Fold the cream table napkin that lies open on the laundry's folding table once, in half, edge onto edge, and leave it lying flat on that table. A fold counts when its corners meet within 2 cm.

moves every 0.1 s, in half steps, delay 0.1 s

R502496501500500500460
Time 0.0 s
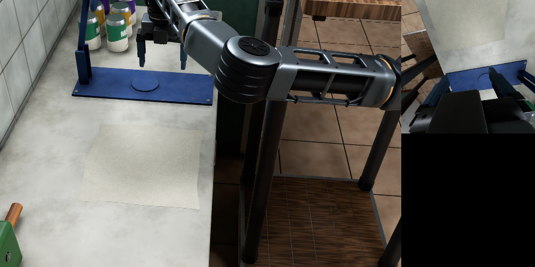C541 R483678514500600500400500507094e525626434

R504498500500504500460
R508500497500512500460
R516504495500526500500
R523508489500540500460
R530512486500552500460
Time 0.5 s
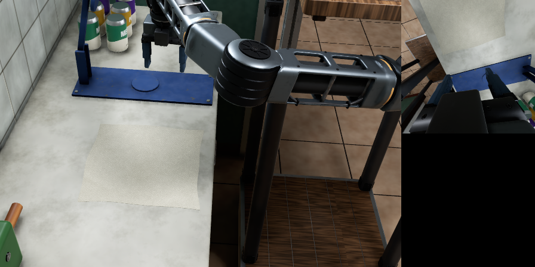C541 R485679512500600500402500521075e525627432

R532516485500558500460
R533520483500560500462
R533524483500562500500
R534530482500562500500
R535534484500560500500
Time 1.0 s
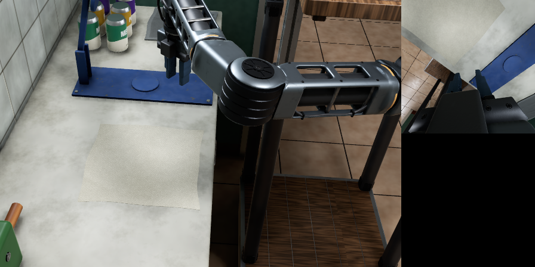C541 R493686508500600500429500570030e527631424

R533542483500560500500
R534550482498562499500
R533558483498560499500
R530566486500558500500
R527572487500552500500
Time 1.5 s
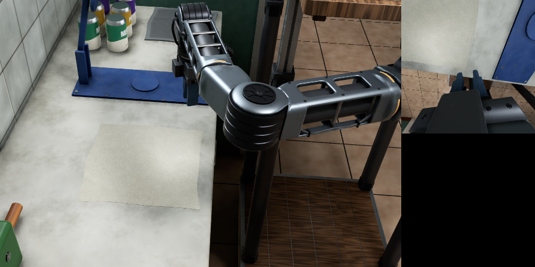C541 R502700503500600500478500597024e529639417

R521568490500540500500
R512554495500526500500
R508536497500514500500
R504516500
R504504502
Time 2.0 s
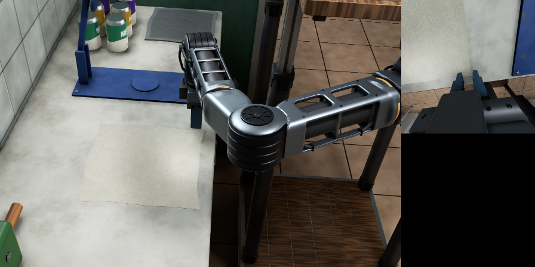C541 R506715500500600500506500600024e530649413

hold
hold
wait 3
R501494503
hold
hold
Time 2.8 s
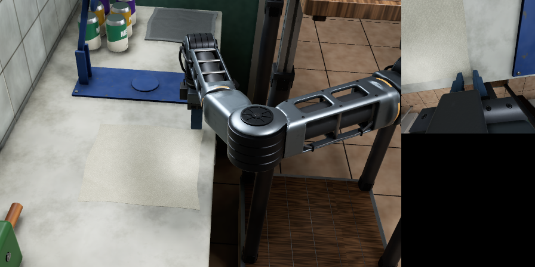C541 R506715500500600500505500600024e530649413

hold
R503500504
R504504502
R504506502
R504508502
R505508503
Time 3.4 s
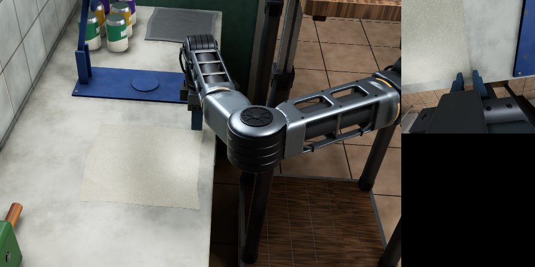C541 R506716500500600500505500600024e530650414

R505508503
R504508502
R504510502
R504508502
R504508502
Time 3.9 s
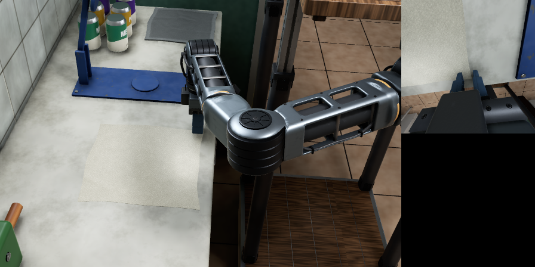C541 R507720501500600500505500600024e530652414

R502508501
R501508503
R501508503
R502510501
R502498501
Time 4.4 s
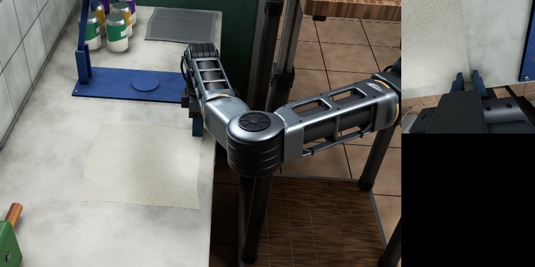C541 R507722501500600500505500600024e530653414

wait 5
R502500501
R502502501500500500476
hold
hold
hold
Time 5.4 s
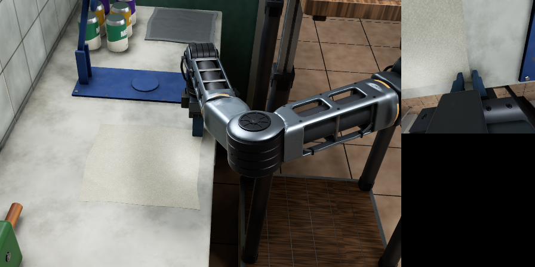C541 R507722501500600500505500600018e530653414

hold
hold
R501500503
R498492499499500502500
R495480493
R485466481
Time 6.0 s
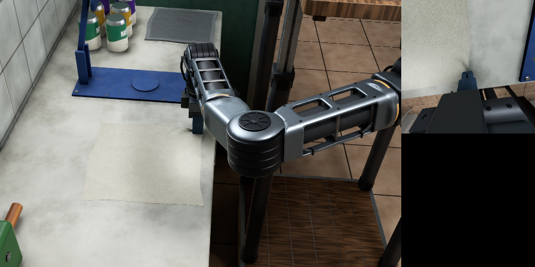C541 R507722500500600500505500600002e530653414

R473458468
R464456452
R458462442
R455470439
R451478437
